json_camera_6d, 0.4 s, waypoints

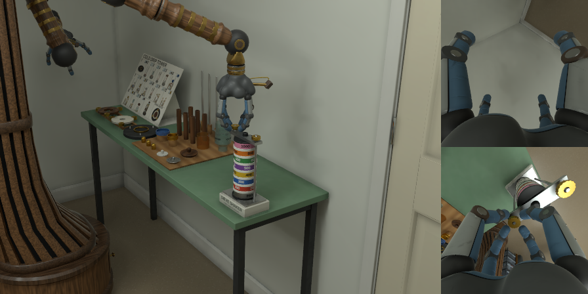R 50 -76 1964, 0 93 37, -74 25 -62, 37, tips 0 -28 179, 28 0 179, 0 28 178, -28 0 179. L -801 -474 3049, 9 55 83, 25 79 -55, 195, tips 0 110 179, 110 0 179, 0 -110 179, -110 0 179. Base. Camera 951, 0 -93 -37
{"right": {"position": [0.050, -0.076, 1.964], "rotation": [0.670, 0.281, -0.687, -0.742, 0.247, -0.623], "gripper": 0.037, "thumb": [0.000, -0.028, 0.179], "index": [0.028, 0.000, 0.179], "middle": [0.000, 0.028, 0.178], "ring": [-0.028, 0.000, 0.179]}, "left": {"position": [-0.801, -0.474, 3.049], "rotation": [0.963, -0.262, 0.068, 0.255, 0.794, -0.552], "gripper": 0.195, "thumb": [0.000, 0.110, 0.179], "index": [0.110, 0.000, 0.179], "middle": [0.000, -0.110, 0.179], "ring": [-0.110, 0.000, 0.179]}, "base": [0.000, 0.000, 0.000]}

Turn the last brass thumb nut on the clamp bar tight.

{"right": {"position": [0.050, -0.076, 1.964], "rotation": [0.998, 0.023, -0.053, -0.058, 0.375, -0.925], "gripper": 0.037, "thumb": [0.000, -0.028, 0.179], "index": [0.029, 0.000, 0.179], "middle": [0.000, 0.029, 0.178], "ring": [-0.028, 0.000, 0.179]}, "left": {"position": [-0.801, -0.474, 3.049], "rotation": [0.963, -0.262, 0.068, 0.255, 0.794, -0.552], "gripper": 0.195, "thumb": [0.000, 0.110, 0.179], "index": [0.110, 0.000, 0.179], "middle": [0.000, -0.110, 0.179], "ring": [-0.110, 0.000, 0.179]}, "base": [0.000, 0.000, 0.000]}
